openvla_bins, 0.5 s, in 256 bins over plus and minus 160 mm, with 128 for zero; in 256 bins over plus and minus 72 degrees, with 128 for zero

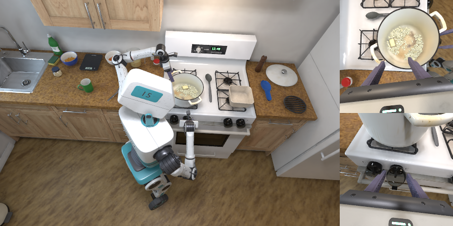R 135 57 1523, 2 -12 99, 100 6 -2, 74. L 14 -283 1503, 29 50 82, 11 83 -55, 84. Base. Camera 2216, 2 -56 -83

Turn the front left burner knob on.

129 110 126 111 127 128 176 128 128 128 128 128 128 167 128 128 128
